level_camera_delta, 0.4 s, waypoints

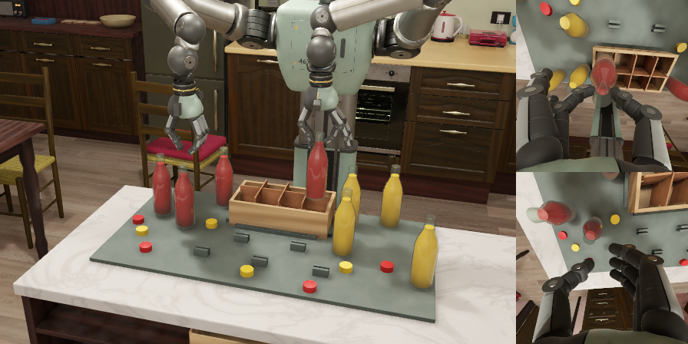R -185 553 1419, 1 100 1, 96 0 -28, 22, tips 0 -21 144, 23 19 146, 0 19 146, -23 19 146. L 174 527 1416, 4 100 -2, -96 4 27, 19, tips 0 20 144, 23 -78 145, 0 -17 146, -23 -78 145. Base. Camera 824, 1 41 91, 100 -1 0

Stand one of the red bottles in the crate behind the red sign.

R500500500500500500499t500500500i500500500m500500500r500500500 L504505500500500500485t500470484i500500500m500543472r500500500 B500500500
